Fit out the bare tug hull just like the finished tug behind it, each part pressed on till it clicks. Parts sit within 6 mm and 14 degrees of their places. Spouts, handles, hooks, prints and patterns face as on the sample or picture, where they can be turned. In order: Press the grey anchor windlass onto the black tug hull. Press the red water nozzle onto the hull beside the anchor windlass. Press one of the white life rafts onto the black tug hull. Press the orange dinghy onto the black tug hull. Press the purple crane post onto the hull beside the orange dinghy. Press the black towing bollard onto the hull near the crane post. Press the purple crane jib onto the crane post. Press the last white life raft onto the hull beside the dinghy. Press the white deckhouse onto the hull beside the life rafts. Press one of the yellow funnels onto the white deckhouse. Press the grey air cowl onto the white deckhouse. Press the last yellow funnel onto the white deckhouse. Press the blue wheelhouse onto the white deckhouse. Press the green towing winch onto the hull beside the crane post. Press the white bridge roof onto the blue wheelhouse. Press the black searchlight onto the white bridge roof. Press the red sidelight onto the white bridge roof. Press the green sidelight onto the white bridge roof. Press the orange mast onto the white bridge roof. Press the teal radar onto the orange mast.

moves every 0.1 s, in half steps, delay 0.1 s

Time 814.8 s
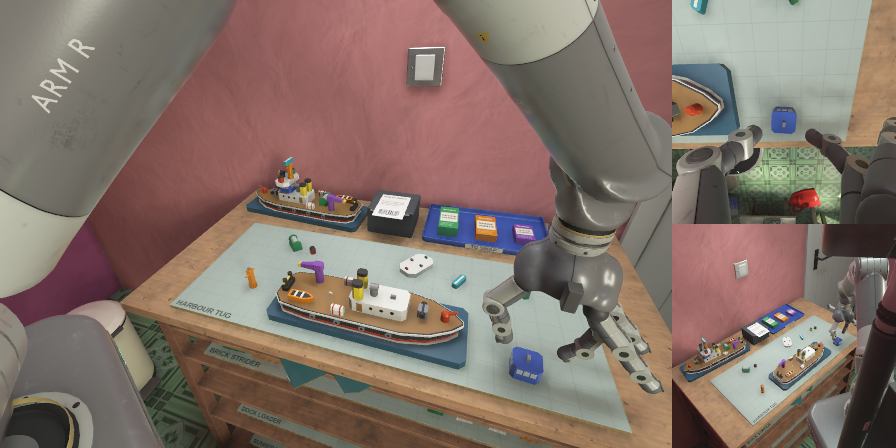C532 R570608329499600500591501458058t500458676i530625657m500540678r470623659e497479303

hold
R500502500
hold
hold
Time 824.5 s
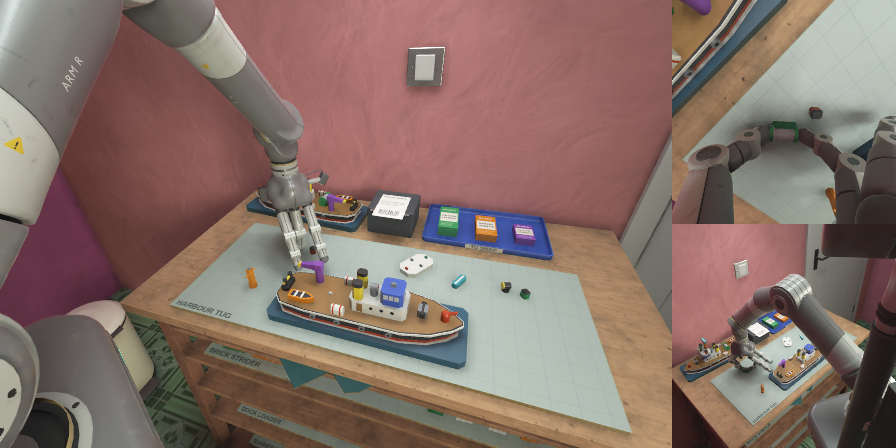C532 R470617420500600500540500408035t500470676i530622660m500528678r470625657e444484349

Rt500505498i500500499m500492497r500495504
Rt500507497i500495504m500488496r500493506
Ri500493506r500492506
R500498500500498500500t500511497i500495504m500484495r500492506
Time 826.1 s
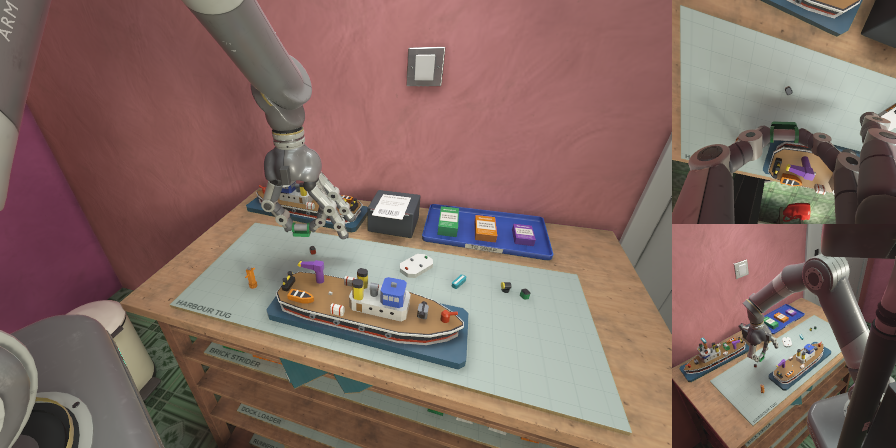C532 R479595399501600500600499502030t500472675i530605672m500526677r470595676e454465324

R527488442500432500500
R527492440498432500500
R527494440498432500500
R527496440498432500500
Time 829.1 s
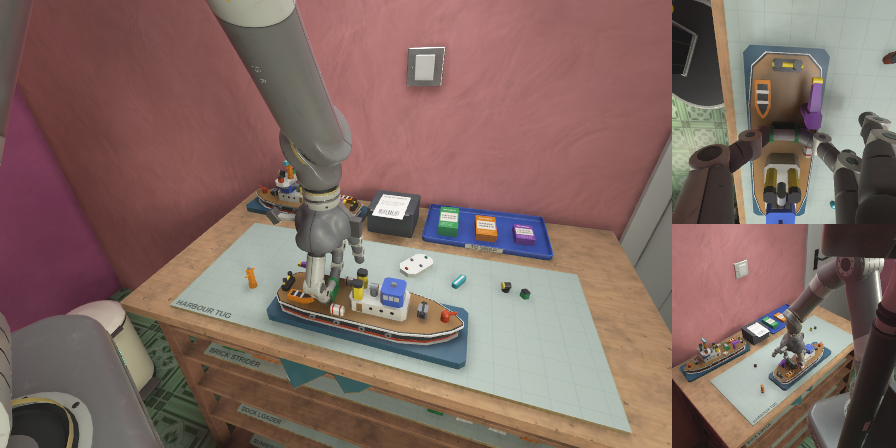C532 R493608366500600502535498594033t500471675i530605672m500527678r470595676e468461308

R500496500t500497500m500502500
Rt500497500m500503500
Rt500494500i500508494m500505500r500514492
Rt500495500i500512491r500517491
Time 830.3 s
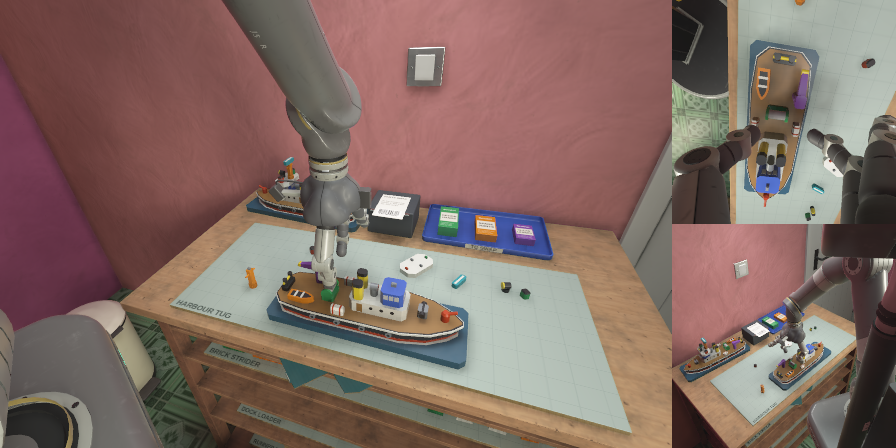C532 R500593370500600502516498599063t500456675i530618663m500542678r470624658e466459303

R586474555498444500500
R588490556500444500500i500505496
R588504554500446500500i500502498
R586514555500446500500i500501499
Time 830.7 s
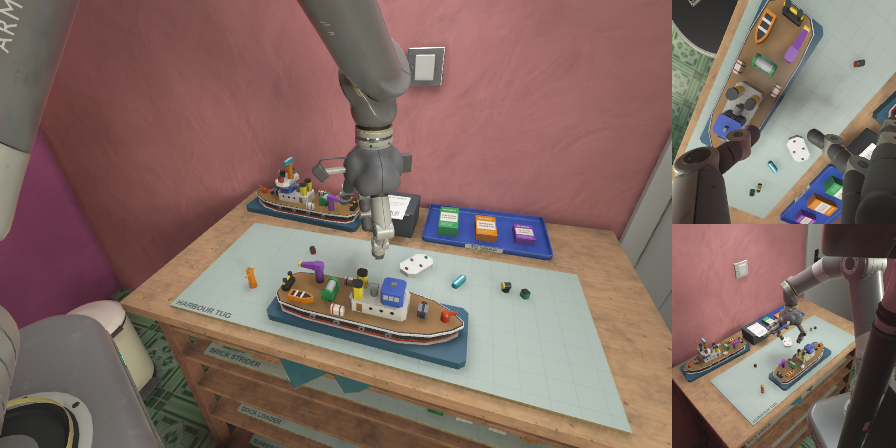C532 R519590382499600500474499596063t500456675i530623658m500542678r470624657e480468308

R584530553500444498500
R579546550502444498500
R563566541502450498500
R548578529502456498500
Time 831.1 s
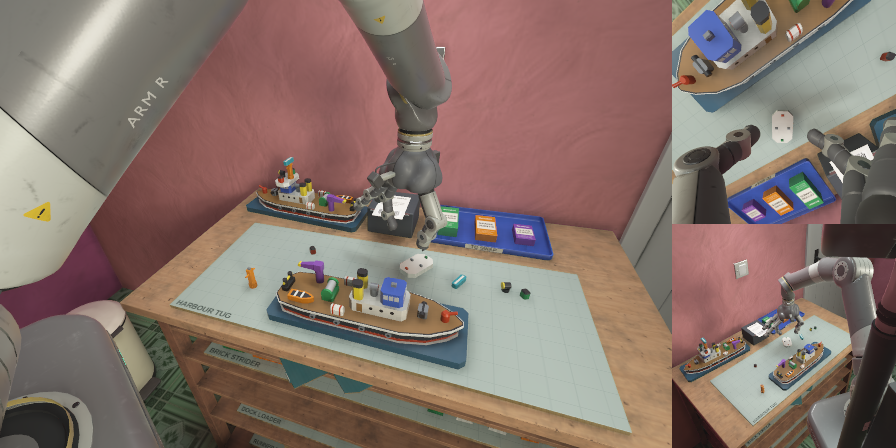C532 R536600392499600499437500578063t500455675i530624657m500542678r470624657e494484317

R526576517502468498500
R509562506502480498500
R500538502502490498500
R498518500
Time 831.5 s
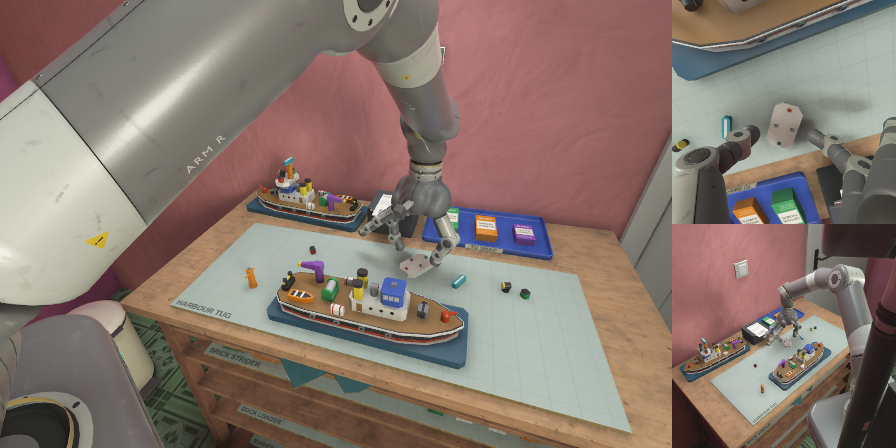C532 R540613394499600500424500565063t500455675i530624657m500542678r470624657e499493321

R498508500
hold
hold
hold
R500510498t500505500m500495500
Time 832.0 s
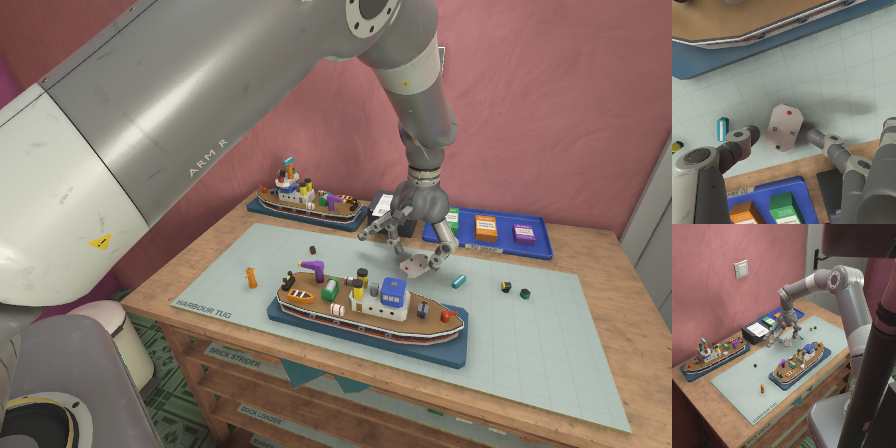C532 R540614394500600500424500565063t500455675i530624657m500542678r470624657e499493321

R500522498
R500524500m500495500
R500516500t500505500m500495500
R500508500t500505500m500495500
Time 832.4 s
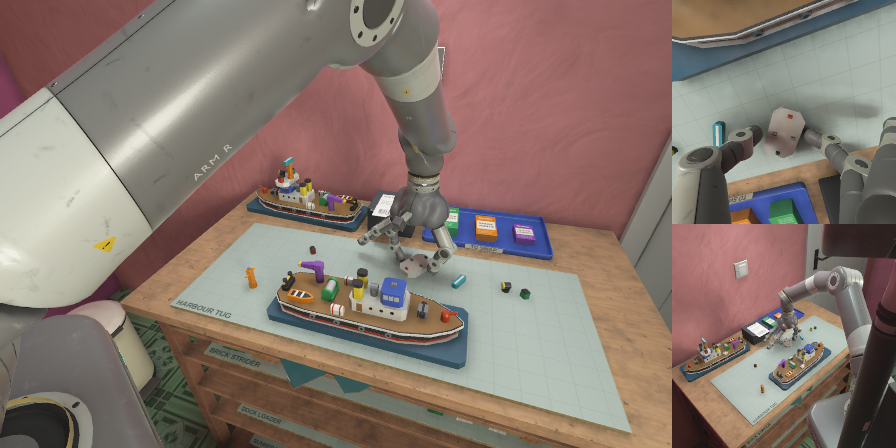C532 R540618394500600500424500565054t500460676i530624657m500537678r470624657e500495322

R500504500m500495500
Rt500505500m500495500
R500502500t500505500m500495500
Rt500501500m500498500
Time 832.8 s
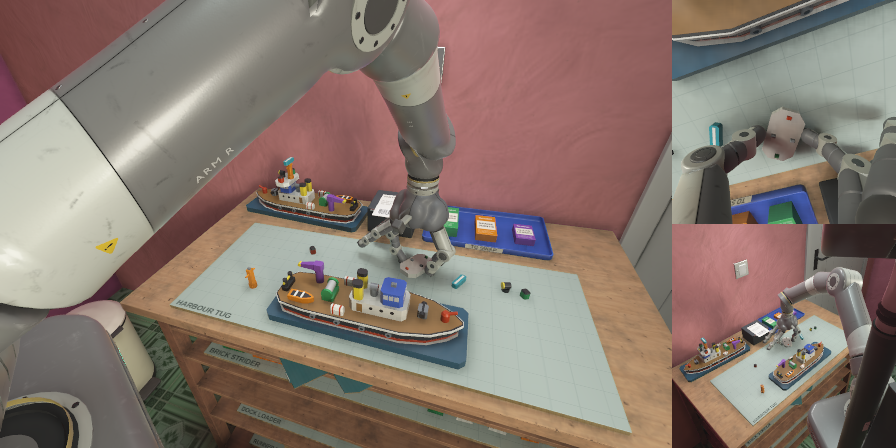C532 R540619394500600500424500565046t500464676i530624657m500534678r470624657e501496322

Rt500502499i500498502m500494498r500497502
Rt500505498i500494505m500489497r500493506
Rt500507498i500493506m500488497r500492506
R500500500t500507499i500492506r500492506
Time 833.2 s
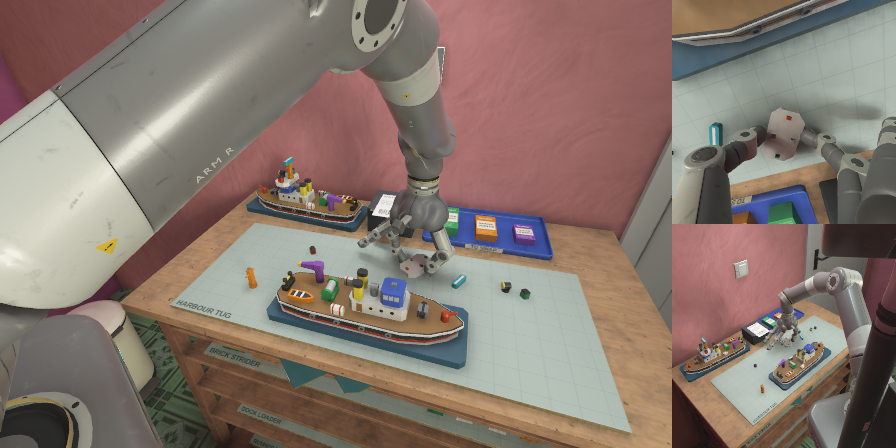C532 R540619394500600500424500566044t500465675i530621661m500532677r470620661e501496322

R500488500i500492506r500492506
R500474500t500507499i500492506r500492505
R500462500t500508499i500492505m500489498r500492505
R500458500t500508498i500492505r500492505
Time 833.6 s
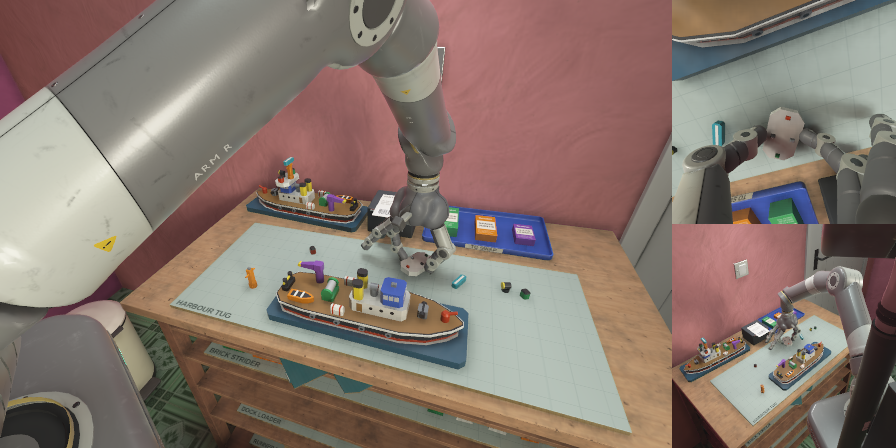C532 R540615394500600500425500566036t500468675i530611668m500527676r470610668e499493321

R500458500500504500500t500507499i500492505m500493499r500492505
R500460498500510500500t500500501i500518487m500502502r500518487
R500474498500508500500t500501502m500501503
Rt500501501m500500502
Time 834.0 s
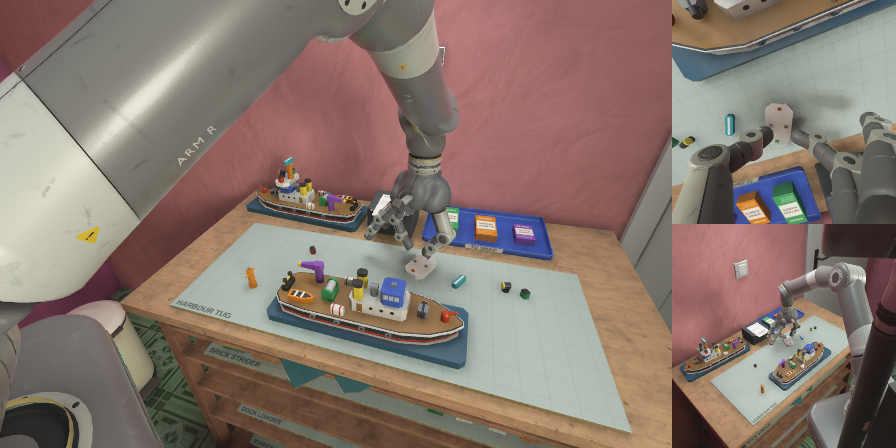C532 R540607394500600500427500569025t500473675i530615665m500521677r470614666e497489319

Rt500503501m500497501
R500500500t500504500m500495500
Rt500504500m500495500r500501499
Rt500505500m500495500
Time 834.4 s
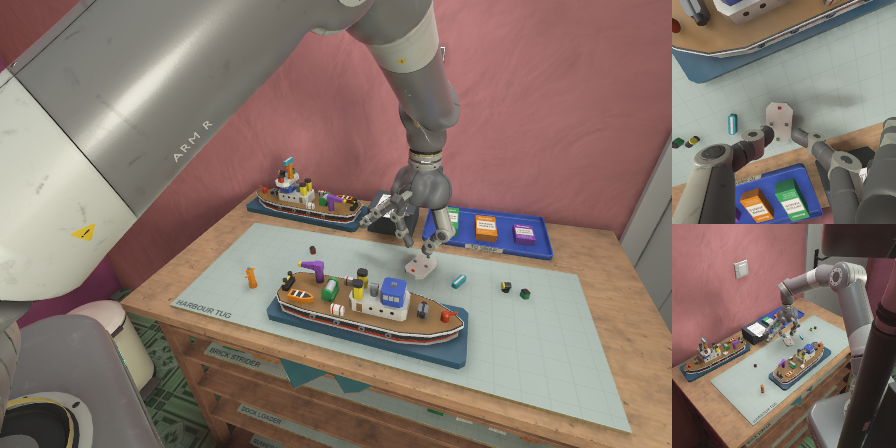C532 R540606394500600500428500569019t500476676i530624657m500518678r470624657e497489319

Rt500504500m500495500
Rt500504500m500495500
Rt500504500m500495500
Rt500504500m500495500
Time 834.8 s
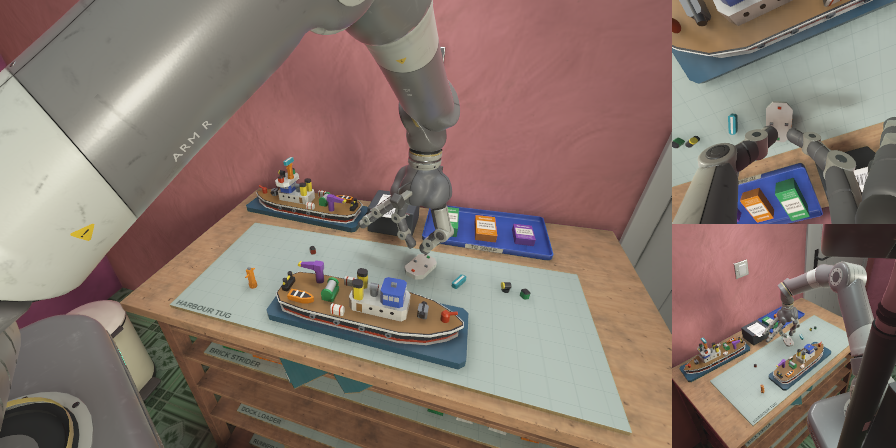C532 R540606394500600500428500569008t500481676i530624657m500512678r470625657e497489319

Rt500504500m500495500
R500498500t500498500m500507500
R502492500t500488500m500517500
R506486501500498500500t500480500m500525500
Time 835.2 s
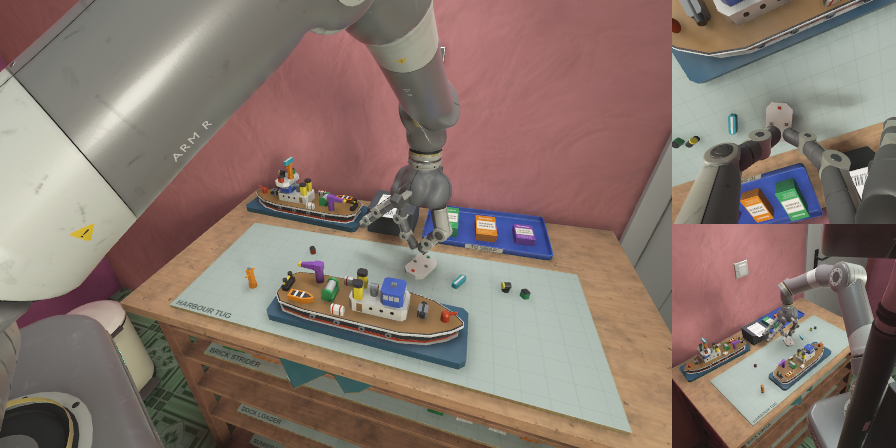C532 R540606394500600500428500569006t500482676i530624657m500512678r470625657e497489319

R510496500502496502500t500475500m500527500
R514510499502494502500
R512518498500492502500
R508520500500494502500
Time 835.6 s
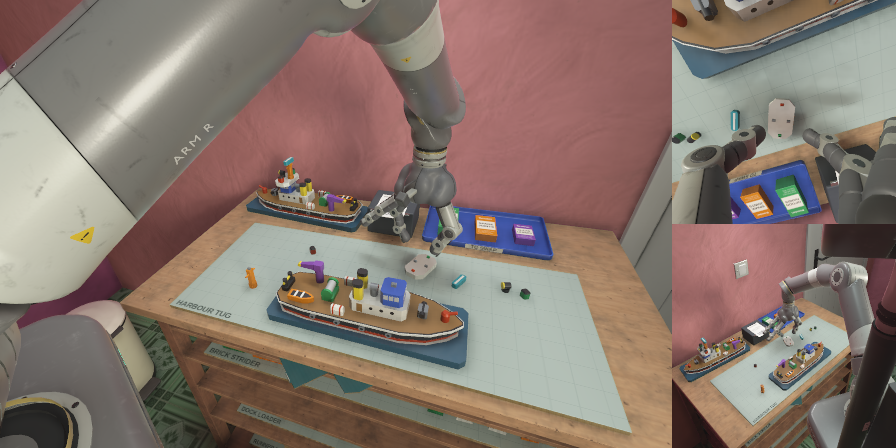C532 R542606394499600501425499566058t500458676i530624657m500540678r470625657e499491318

R504520501500496500500
R502520500500496500500
R500520500
R500520500
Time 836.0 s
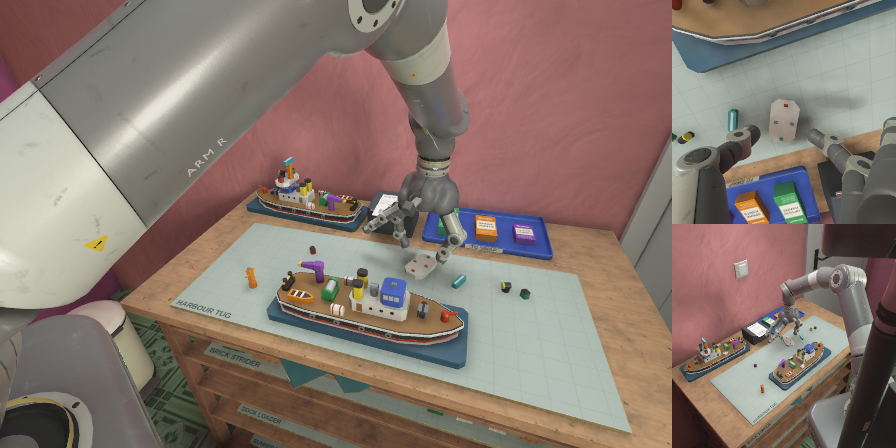C532 R543611394498600501423498564063t500456676i530624657m500542678r470625657e500493319

R500518498
R500514498
hold
R500502500
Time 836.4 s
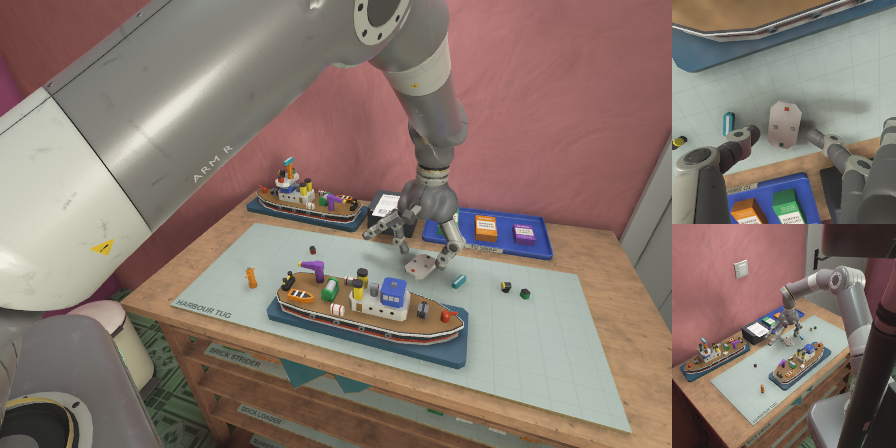C532 R543614394498600501423498564064t500456676i530624657m500542678r470625657e501495320

hold
hold
R500512500t500505500m500495500
R500524500502500502500
R500526500t500505500m500495500
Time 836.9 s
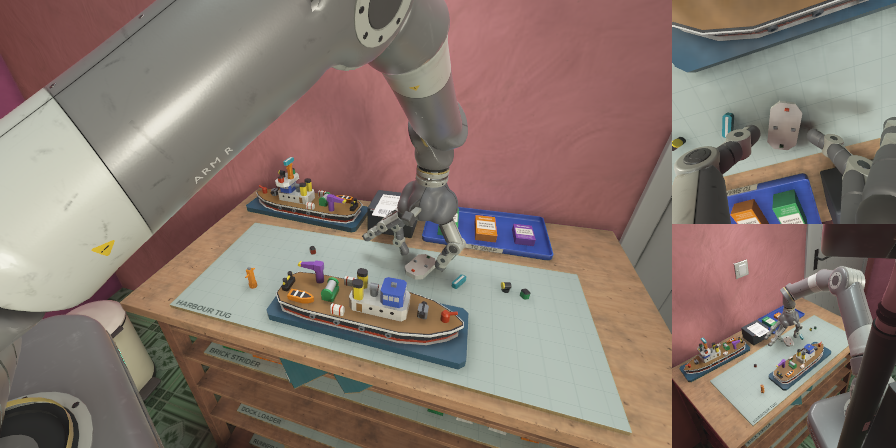C532 R543616394498600501423498564060t500457676i530624657m500540678r470625657e502496320

R500518500t500505500m500495500
R500510500t500505500m500495500
R498508502t500505500m500495500
Rt500505500m500495500
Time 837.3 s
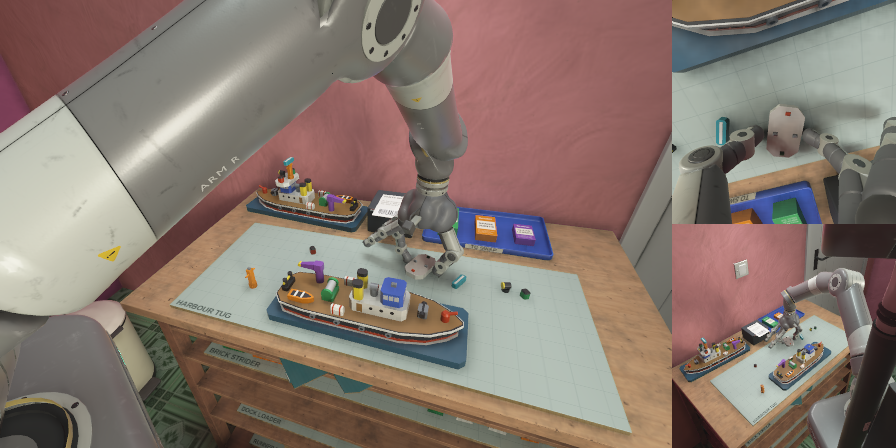C532 R543619394498600502423498564050t500461676i530624657m500534678r470625657e502497320

Rt500505500m500495500
Rt500505500m500495500
Rt500501500m500499500
Rt500503499i500499501m500495498r500499501
Rt500507498i500495504m500491497r500494505
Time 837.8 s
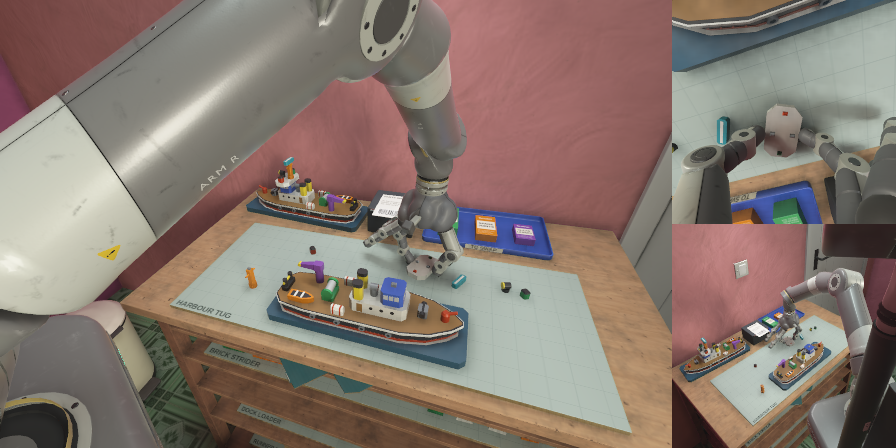C532 R543619394499600501423498564044t500462676i530625657m500530678r470624657e502497321

Rt500509498i500493506m500489497r500493506
R498506500i500492506r500492506
Ri500492506r500492506
Ri500492506r500492506
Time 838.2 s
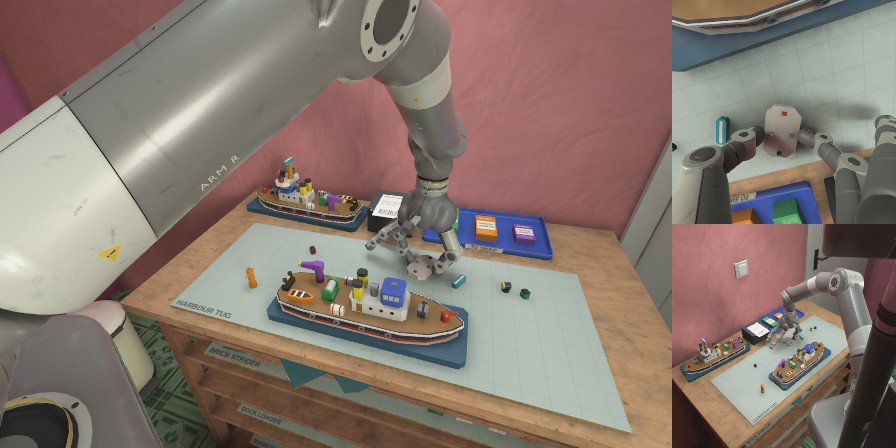C532 R543619394499600502423498564042t500463675i530615664m500528677r470615664e502497321

Ri500492505r500492505
Ri500492505r500492505
Ri500492505r500492505
R496504501i500492505r500492505
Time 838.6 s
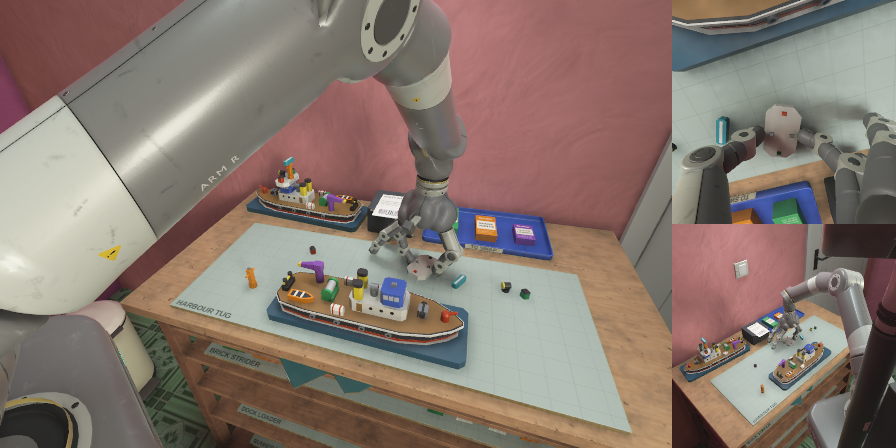C532 R543619394499600502423498564042t500463675i530606671m500528677r470606671e502497321

R496492501i500492504r500492504
R498478500r500493503
R500460500t500508498i500496502m500490497r500494502
R500452500500502500500i500496502m500489497
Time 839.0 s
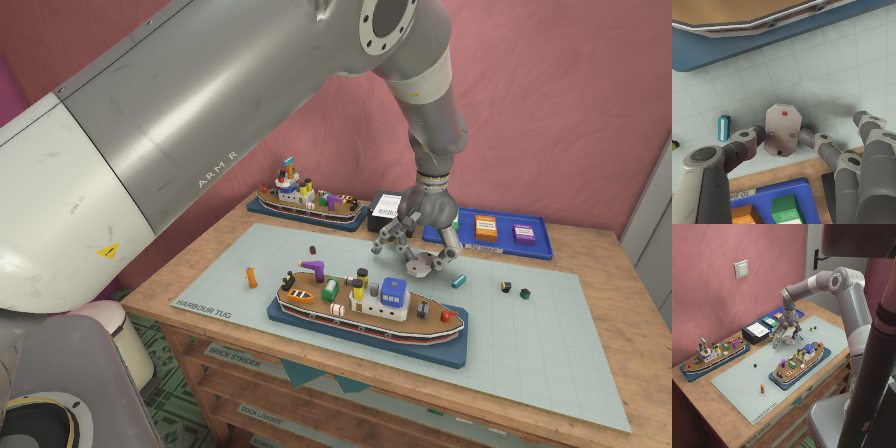C532 R543614394498600502423497563041t500464675i530598675m500529678r470596675e501495319

R500448498500508500500
R500450498500518500500
R499450494500530500500
R497452493498542500500t500506500m500494499r500500501
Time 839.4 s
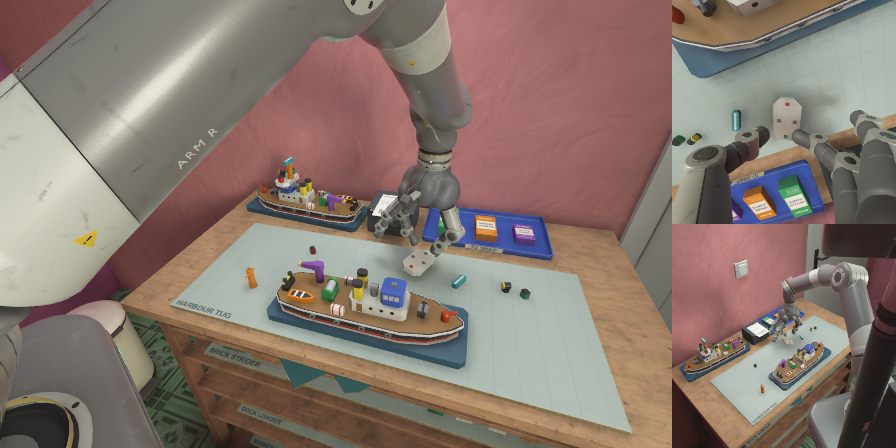C532 R543603394499600503432497574025t500470674i530595676m500519675r470594676e498488317

R494454489498554502500t500499502i500530480m500503503r500530481
R494472491500538500500t500501502m500502503r500530481
Rt500501502i500523484m500500503
Rt500503501m500497501
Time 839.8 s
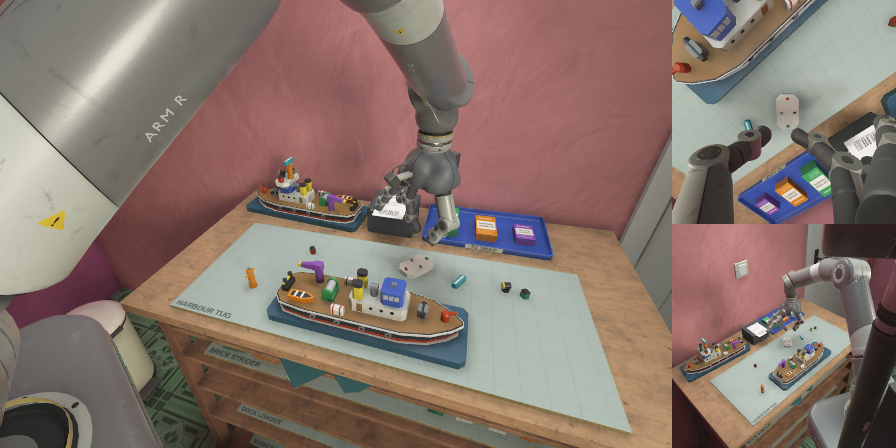C532 R542597392499600503454497589025t500472676i530623658m500520678r470623659e494483316

R500500500500500500500t500504500m500495500
Rt500505500m500494500
Rt500505500m500495500
Rt500505500m500495500
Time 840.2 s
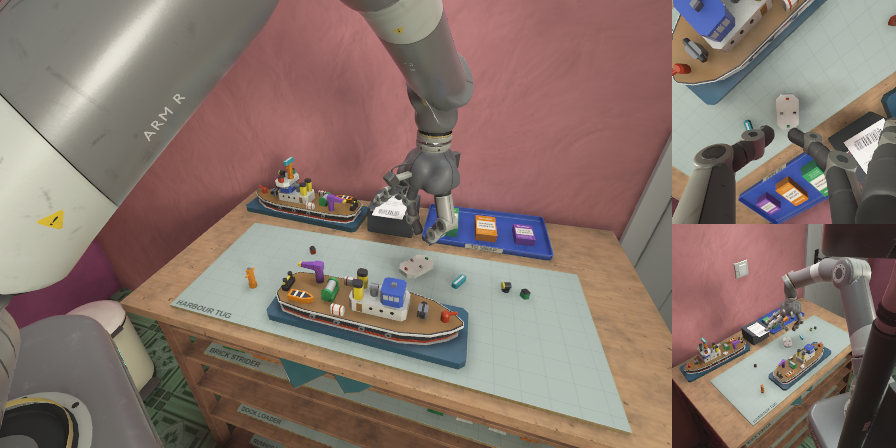C532 R542597392499600503454497589014t500476676i530625657m500514678r470624657e494483316

Rt500505500m500494500
R500500500t500505500m500494500
Rt500505500
Rt500501500m500508500
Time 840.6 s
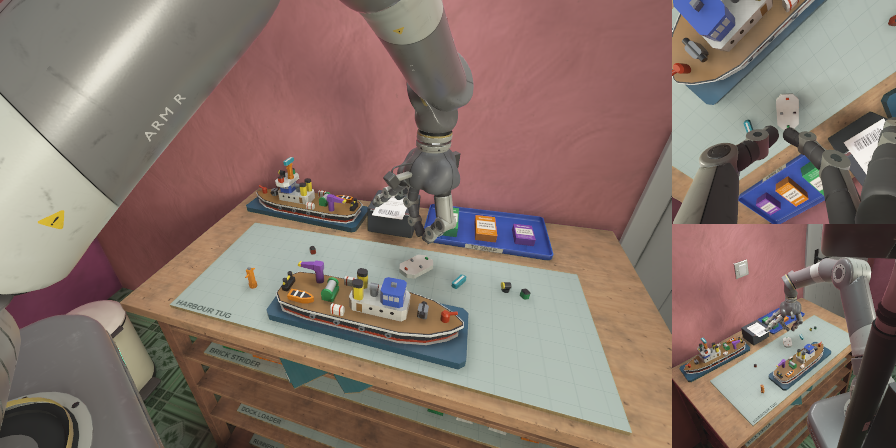C532 R542597392499600503454497589002t500482676i530625657m500507678r470624657e494483316

R501498494500492500500t500491500m500517500
R500500488498482500500t500489500m500517500
R500528482498476498500
R500562480498476498500t500496500
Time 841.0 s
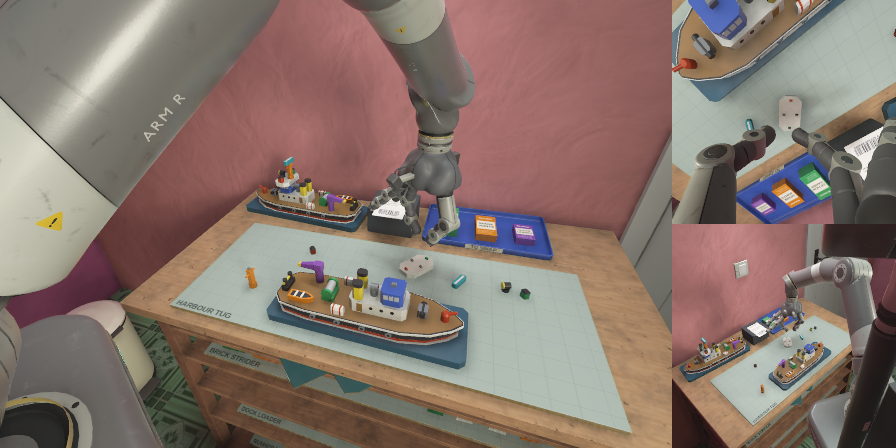C532 R542599389500600502444498583027t500474676i530625657m500524678r470624657e495484315

R499572484498478498500
R498562492498482498500
R500540498
R500522500500496500500
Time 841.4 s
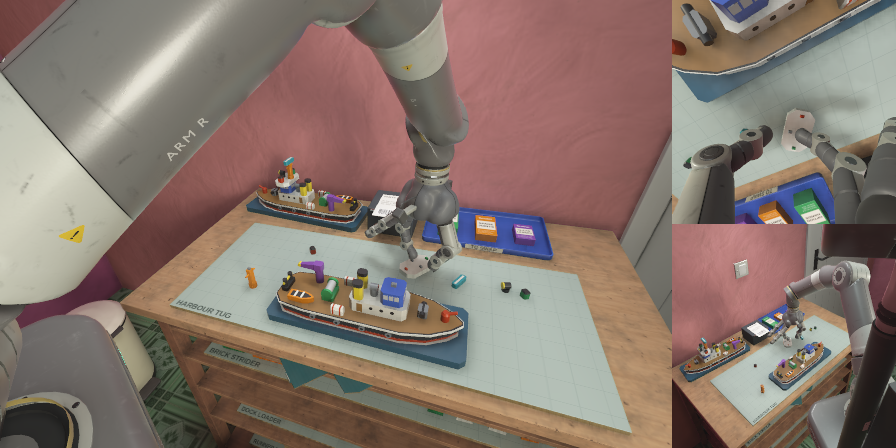C532 R542612387500600500434500575030t500473676i530625657m500525678r470624657e498489317

R500508500
hold
hold
R498510500
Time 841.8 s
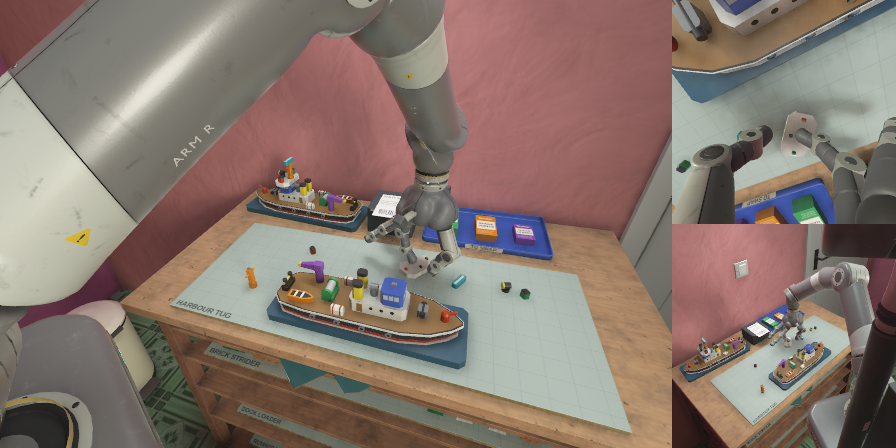C532 R542613387500600500433500574030t500473676i530625657m500525678r470624657e499489317

R498518500
R500518500
R500510500
R498506498
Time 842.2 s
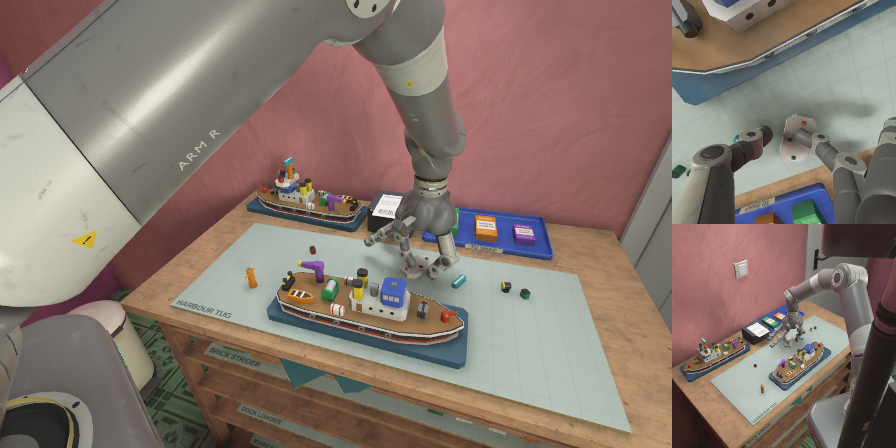C532 R541616387500600500433500574029t500473676i530625657m500525678r470624657e499491318

R495506495
R486504489
R474504481m500502501
R467504478m500503501
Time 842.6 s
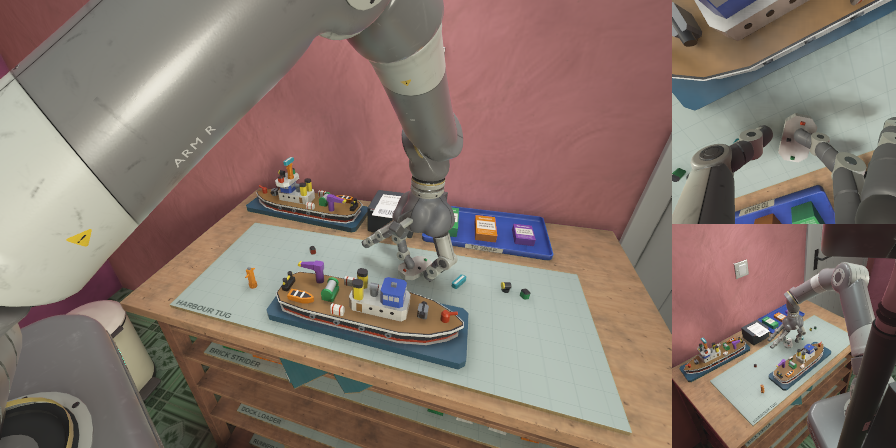C532 R538616385500600501433500574028t500473676i530625657m500524677r470624657e498488317

R467504476
R471504479m500504501
R476502482
R488492490m500504502
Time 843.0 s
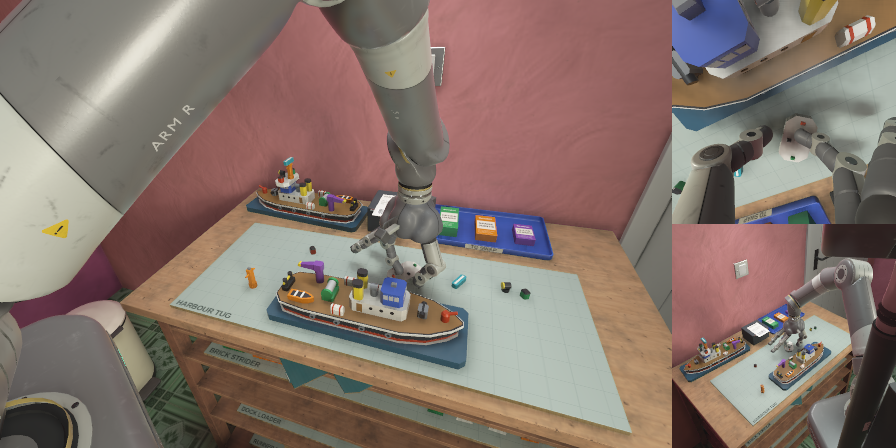C532 R532616381500600501433500574029t500473676i530625657m500525677r470624657e496484314

R495482497
R500476500m500500501
R500480500m500498499
R500488500
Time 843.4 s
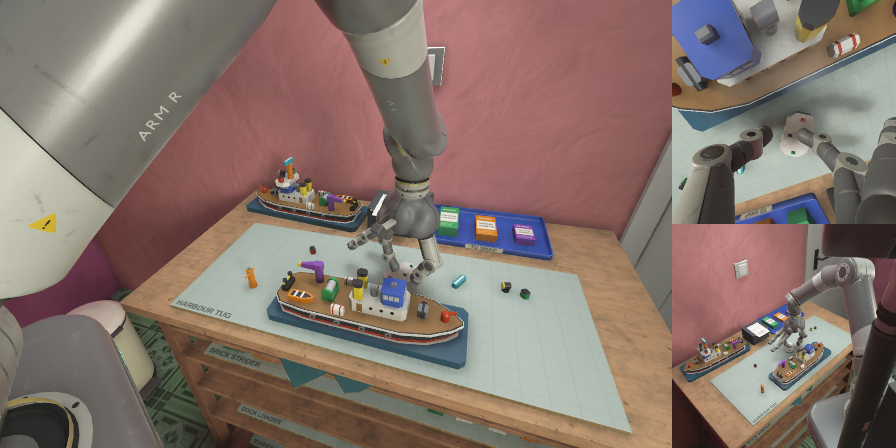C532 R532612381500600500433500574031t500473676i530625657m500527679r470624657e494482313

hold
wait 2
Rt500496501m500503501
Rt500481506m500519505
Rt500458506m500542505
